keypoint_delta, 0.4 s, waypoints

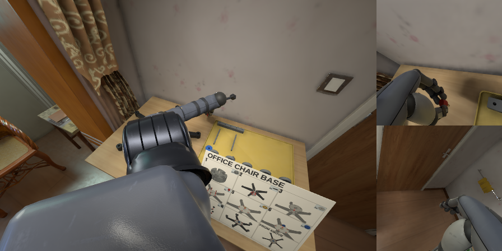R 490 237 -245, 0 100 0, 95 0 32, 96, tips 15 -12 123, 21 106 124, 4 106 125, -13 107 122, -28 104 102. L 128 621 660, 1 100 0, 37 0 -93, 7, tips 15 -34 124, 23 -57 125, 6 -56 125, -9 -40 58, -21 -40 53. Base. Head 72 48. Camera 735, 0 74 67, 100 0 0

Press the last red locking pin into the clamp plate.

R501500500 L384498497495501506501500492t501484494i499508497m500508497r500499498l500499499 B500500500
